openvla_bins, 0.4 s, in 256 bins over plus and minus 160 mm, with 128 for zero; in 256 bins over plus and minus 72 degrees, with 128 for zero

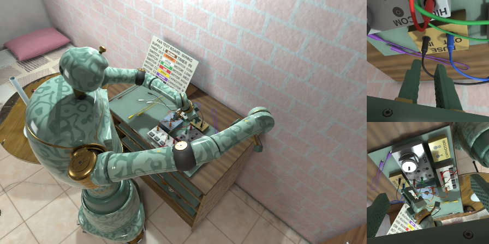R 191 67 962, -33 35 88, -73 49 -47, 110. L 84 -22 1345, 47 42 78, -28 -76 58, 20. Base. Camera 1948, 7 -63 -77

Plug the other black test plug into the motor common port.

128 128 128 128 128 128 255 89 79 133 120 113 159 45 128 128 128
